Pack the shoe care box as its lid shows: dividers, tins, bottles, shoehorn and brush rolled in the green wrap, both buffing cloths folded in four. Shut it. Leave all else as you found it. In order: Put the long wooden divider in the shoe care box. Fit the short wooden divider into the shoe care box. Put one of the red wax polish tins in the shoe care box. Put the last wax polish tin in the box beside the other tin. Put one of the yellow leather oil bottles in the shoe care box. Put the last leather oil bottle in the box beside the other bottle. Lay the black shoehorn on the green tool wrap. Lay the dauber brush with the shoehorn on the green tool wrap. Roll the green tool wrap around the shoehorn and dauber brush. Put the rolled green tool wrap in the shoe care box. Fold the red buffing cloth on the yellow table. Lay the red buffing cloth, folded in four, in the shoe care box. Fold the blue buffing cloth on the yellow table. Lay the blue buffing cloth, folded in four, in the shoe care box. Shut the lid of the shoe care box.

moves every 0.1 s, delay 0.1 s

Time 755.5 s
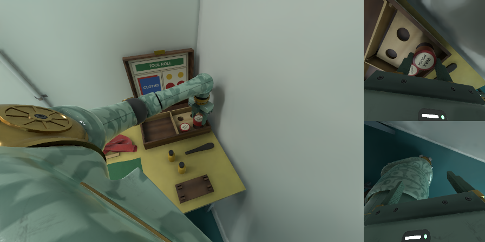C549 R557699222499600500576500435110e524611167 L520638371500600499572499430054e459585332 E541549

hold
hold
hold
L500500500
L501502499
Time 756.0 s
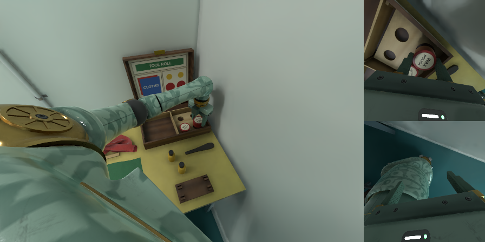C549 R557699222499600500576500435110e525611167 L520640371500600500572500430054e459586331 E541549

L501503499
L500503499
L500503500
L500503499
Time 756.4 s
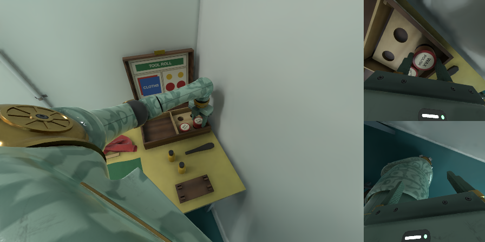C549 R557699222499600500576500435110e525611167 L521641371500600500572500430054e459586331 E541549

L501503499
L501502499
L500502500
hold
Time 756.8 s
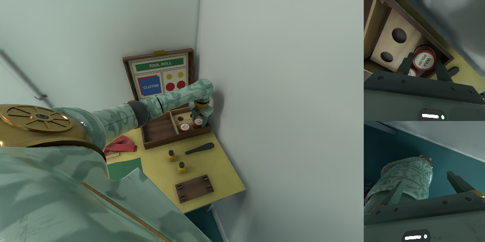C549 R557699222499600500576500435110e524611167 L521643370500600500572500430054e460586330 E541549

L500502500
L500502500
L500502500
L500501499
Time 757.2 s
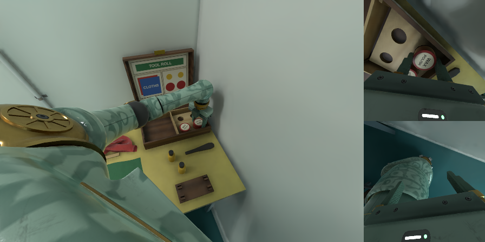C549 R557699222499600500576500435110e524611167 L521644371500600500572500430054e460587330 E541549

L500502499
L500502500
L500502500
L500501500
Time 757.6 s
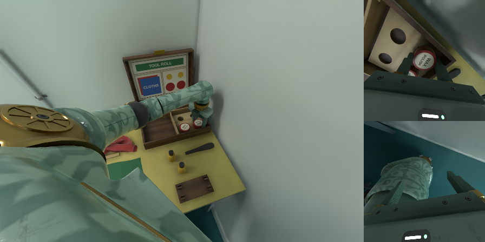C549 R557699222499600500576500435110e525611167 L521645370500600500572500430054e460587330 E541549

L500501500
L500502500
L500502500
L499502500
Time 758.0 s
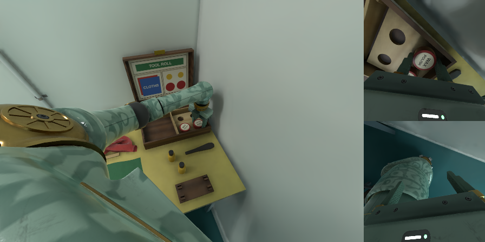C549 R557699222499600500576500435110e525611167 L521646370500600500572500430054e461587330 E541549

L499502500
hold
L500502499
L500503499
L500500500
hold
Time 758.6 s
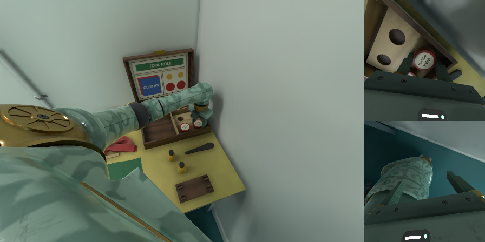C549 R557699222499600500576500435110e525611167 L521647371500600500572500430054e461587330 E541549

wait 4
L500500499500500500510
L500500499500500500506
hold
hold
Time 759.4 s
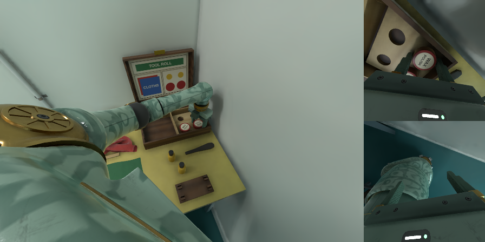C549 R557699222499600500576500435110e525611167 L521647370500600500572500430060e461588329 E541549

hold
hold
L500491500
L500482500
L500475500
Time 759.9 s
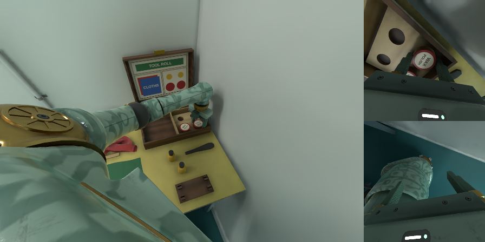C549 R557699222499600500576500435110e524611167 L521646370500600500572500430060e460587330 E541549

L499472499
L495473494
L490479487500500500497
L483488477
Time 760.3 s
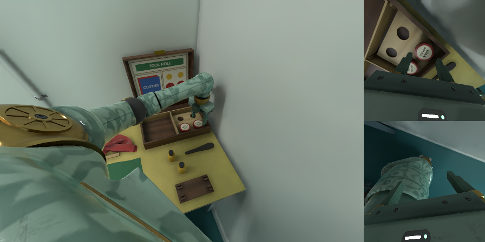C549 R557699222499600500576500435110e524611167 L520634369501600500572500430060e457584332 E541549

L478494469
L475497466
L474498465499500501497
L474499464
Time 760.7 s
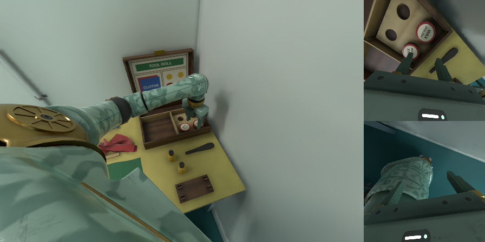C549 R557699222499600500576501435110e525611167 L512631358501600501572500430057e444584332 E541549

L474499464e468497493
L474499464e470496492
L474499464499500500497e470494493
L475499465e471491494
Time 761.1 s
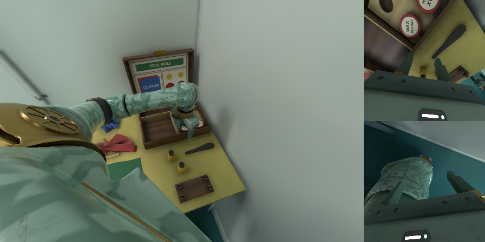C549 R557700222499600500576501435110e525611167 L501630343500600502572501430054e430582329 E541549

L475500466e474491493
L478505470
L483512475
L490514483499500501500
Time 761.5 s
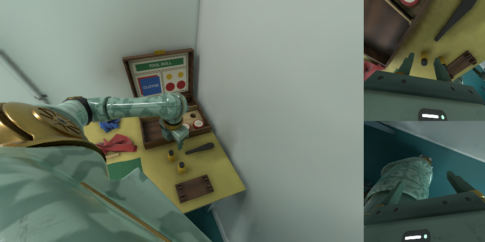C549 R557699222499600500576500435110e525611167 L491630329501600501572500430051e419579325 E541549

L495512490
L498507496
L499503498
hold
